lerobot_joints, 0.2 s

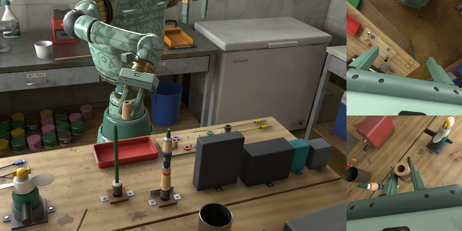R joints 110 54 -109 70 88 -103 -57, 591 -571 294, 21 -67 -71, -95 -30 0, 30. L joints 131 7 -93 82 164 -118 115, 412 -18 430, 0 0 -100, 0 100 0, 110. Torso joints 356. Base. Camera 1258 -1224 827, -53 69 -50, 77 63 5
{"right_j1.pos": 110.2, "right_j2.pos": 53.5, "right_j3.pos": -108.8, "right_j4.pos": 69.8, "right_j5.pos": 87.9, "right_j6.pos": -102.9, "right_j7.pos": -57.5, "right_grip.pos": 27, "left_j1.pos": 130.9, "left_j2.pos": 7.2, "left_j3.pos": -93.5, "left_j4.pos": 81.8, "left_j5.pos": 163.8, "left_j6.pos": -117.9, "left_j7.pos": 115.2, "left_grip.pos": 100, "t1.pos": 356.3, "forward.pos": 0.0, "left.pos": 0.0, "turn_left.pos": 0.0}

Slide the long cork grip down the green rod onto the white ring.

{"right_j1.pos": 109.0, "right_j2.pos": 54.1, "right_j3.pos": -107.5, "right_j4.pos": 63.5, "right_j5.pos": 85.4, "right_j6.pos": -98.9, "right_j7.pos": -63.5, "right_grip.pos": 0, "left_j1.pos": 130.9, "left_j2.pos": 7.2, "left_j3.pos": -93.5, "left_j4.pos": 81.8, "left_j5.pos": 163.9, "left_j6.pos": -117.9, "left_j7.pos": 115.2, "left_grip.pos": 100, "t1.pos": 356.3, "forward.pos": 0.0, "left.pos": 0.1, "turn_left.pos": 0.0}
